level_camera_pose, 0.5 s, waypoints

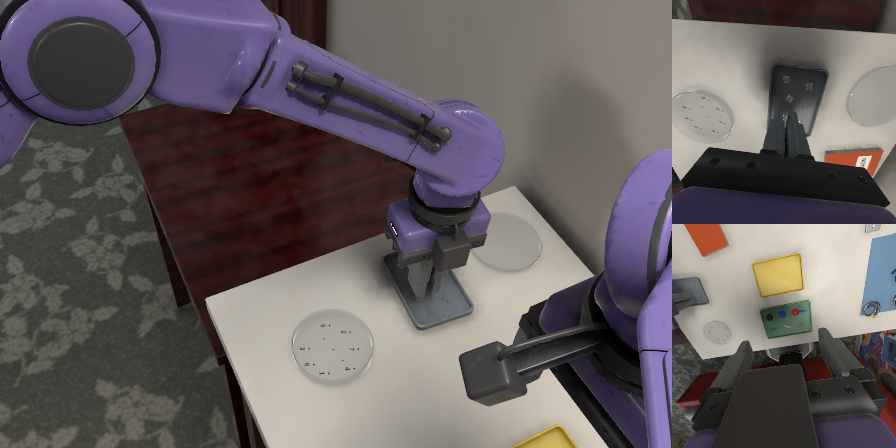R 170 431 180, 0 100 0, 44 0 -90, 94. L 120 624 445, 0 100 0, 95 0 31, 7. Camera 664, 2 76 64, 100 -3 0
R542608295500600500544500410094 L530656361500600500595500531007

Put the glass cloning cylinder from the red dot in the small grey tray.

L530661361500600500595500531006
